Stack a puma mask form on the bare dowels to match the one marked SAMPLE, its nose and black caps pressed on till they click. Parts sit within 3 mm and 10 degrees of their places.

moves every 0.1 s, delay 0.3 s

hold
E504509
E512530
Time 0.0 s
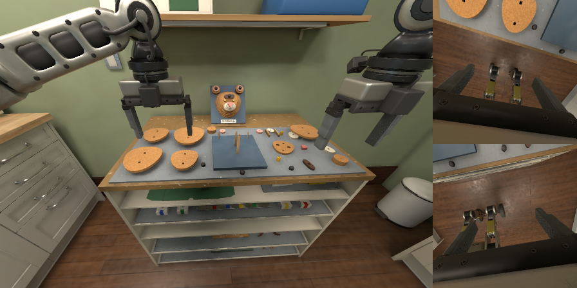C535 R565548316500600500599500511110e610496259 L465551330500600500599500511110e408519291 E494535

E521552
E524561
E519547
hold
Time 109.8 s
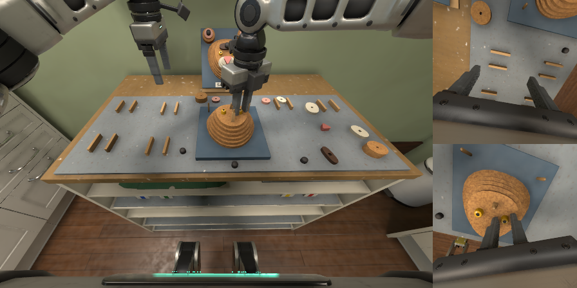C550 R514569338500600499586501552022e575507301 L456555362500600500500500400090e418521305 E500550

R545501518500486500500
R556509522500484500540e529511490
R560512524500483500540e527513490
R560512524501482499540e524513490
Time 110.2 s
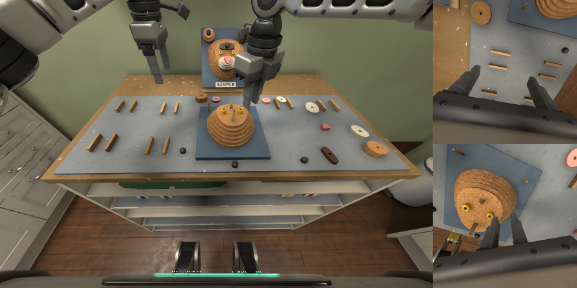C550 R526565343500600500578501562022e583509298 L456555362500600500500500400090e418521305 E500550

R561512524501482499517e520513491
R561512524500482500500e515512493
R560512524500482500500e510512496
R559512524501483499500e506512499
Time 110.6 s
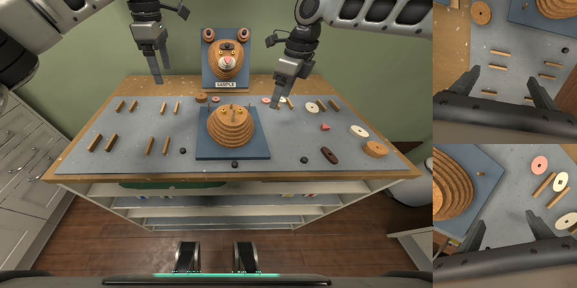C550 R552571353500600500560500580079e594514294 L456555362500600500500500400090e418521305 E500550

R558512523501483499500e501512503
R549512520501485500500
R535512515501489500500
R519510509501494499500
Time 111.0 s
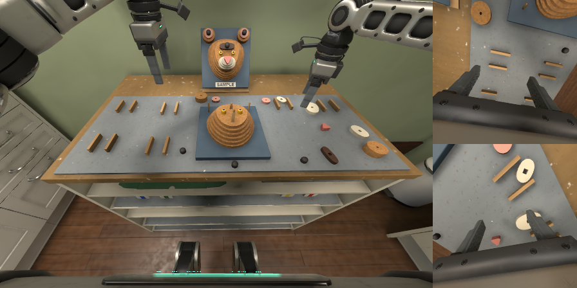C550 R578576363500600500537500593079e597520294 L456555362500600500500500400090e418521305 E500550

R507507504
R501504501500499499500
hold
R499500500500500500500
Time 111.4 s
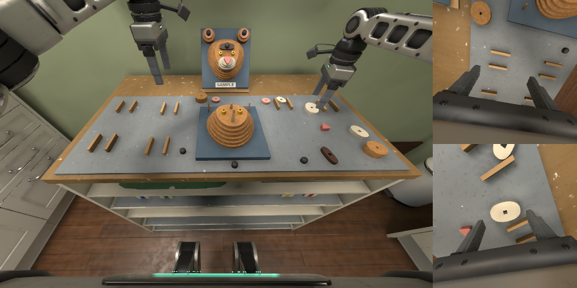C550 R589581367500600501527500596079e595524295 L456555362500600500500500400090e418521305 E500550

hold
hold
R499503501
R499506501
R499511500
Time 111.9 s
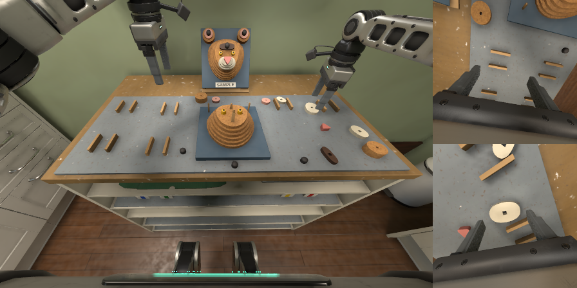C550 R588581367500600500527500596079e595524295 L456555362500600500500500400090e418521305 E500550

R499514500500499500500
R499515500
R499512500
R500508500
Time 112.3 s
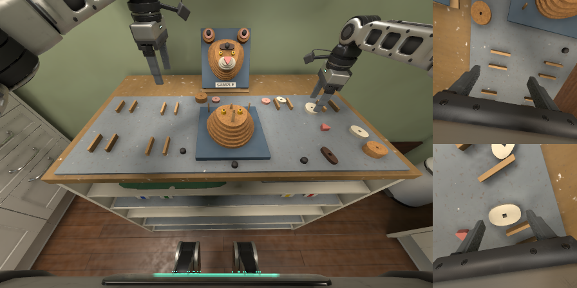C550 R588585368500600500526500597079e595526296 L456555362500600500500500400090e418521305 E500550

R501504500500500500460
R500501500500500500460
R500500500500500500460
R500500500500500500490
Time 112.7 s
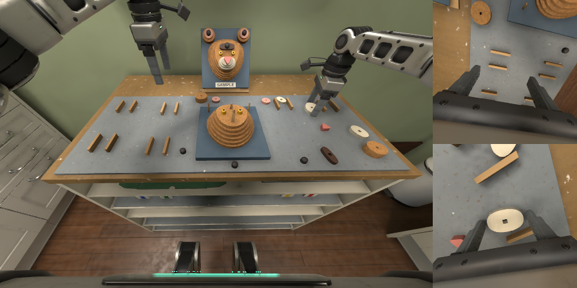C550 R588589368500600500526500597077e595528296 L456555362500600500500500400090e418521305 E500550

R500499500500500500490
R500495500500500500490
R498489500500501500500
R491480496500504500500
R481473491500509500500e505482493
